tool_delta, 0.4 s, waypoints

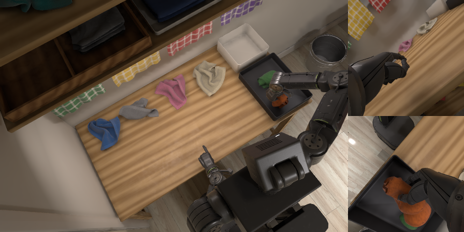R 427 1373 634, 61 72 33, -63 70 -34, 12, tips 13 23 105, 19 49 106, 4 47 105, -12 43 103, -23 43 92. L 28 1442 331, -15 93 34, 39 37 -84, 0, tips 28 -65 79, 25 -93 102, 5 -34 54, -8 -32 49, -19 -32 46. Base. Camera 2288, -9 93 36, 100 10 0

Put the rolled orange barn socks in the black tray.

R501495548506499499488t500519494i499490496m500496498r501496498l500500500 L500500500500500500500t500500500i500501500m500500500r500500500l500500500 B500500500
